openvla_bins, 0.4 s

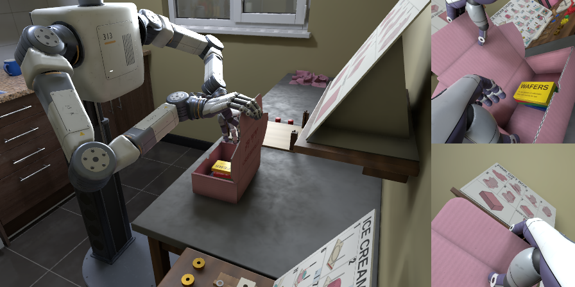R 104 -66 888, 79 61 3, 52 -65 -55, 44, tips 15 16 125, 21 75 125, 4 76 126, -13 76 122, -27 79 109. L 54 -14 1082, 18 97 15, -39 -7 92, 64, tips 15 -9 124, 20 -87 126, 4 -88 126, -12 -88 122, -27 -90 109. Base. Camera 602, -2 -88 -47

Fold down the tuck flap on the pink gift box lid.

118 125 130 111 152 85 81 127 129 128 128 128 128 128 128 128 128 128 128 127 127 127 128 128 128 128 128 128 185 128 130 128 128 128 128 128 128 128 128 128 128 128 128 128 128 128 128
